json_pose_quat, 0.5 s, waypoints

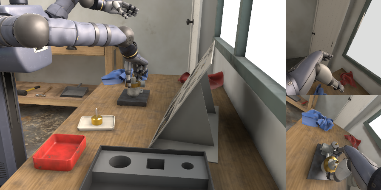R 553 -81 90, 0 0 -100, 30 96 0, 53, tips 15 12 124, 23 80 125, 7 80 125, -10 43 56, -22 42 51. L 489 241 346, 86 -15 -50, -29 -93 -23, 96, tips 15 12 123, 21 -106 124, 4 -106 125, -13 -107 122, -28 -104 102. Base. Camera 719 -1099 396, -12 94 -33, 99 13 1
{"right": {"position": [0.553, -0.081, 0.090], "rotation": [0.000, -0.150, -0.989, -0.002], "gripper": 0.053, "thumb": [0.015, 0.012, 0.124], "index": [0.023, 0.080, 0.125], "middle": [0.007, 0.080, 0.125], "ring": [-0.010, 0.043, 0.056], "little": [-0.022, 0.042, 0.051]}, "left": {"position": [0.489, 0.241, 0.346], "rotation": [0.023, -0.844, 0.188, -0.502], "gripper": 0.096, "thumb": [0.015, 0.012, 0.123], "index": [0.021, -0.106, 0.124], "middle": [0.004, -0.106, 0.125], "ring": [-0.013, -0.107, 0.122], "little": [-0.028, -0.104, 0.102]}, "base": [0.000, 0.000, 0.000]}

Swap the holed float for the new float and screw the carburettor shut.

{"right": {"rotation": [0.001, -0.208, -0.978, -0.002], "thumb": [0.015, 0.011, 0.124], "index": [0.024, 0.081, 0.125], "middle": [0.007, 0.081, 0.125], "little": [-0.021, 0.041, 0.051]}, "left": {"position": [0.489, 0.243, 0.345], "rotation": [0.023, -0.844, 0.189, -0.502]}}
